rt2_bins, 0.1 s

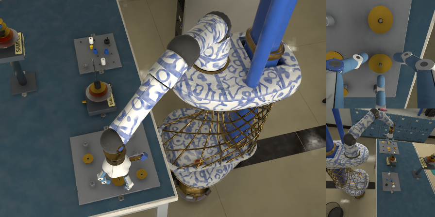R 500 381 834, 0 0 -100, 48 88 0, 57, tips 0 -36 147, 31 18 147, -31 18 147. Base. Camera 525 939 2028, -17 -55 -82, -97 25 3

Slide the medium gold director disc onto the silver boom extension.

0 128 128 128 128 128 128 154 128 128 128 128 128 128 128 128 128 128 128 128
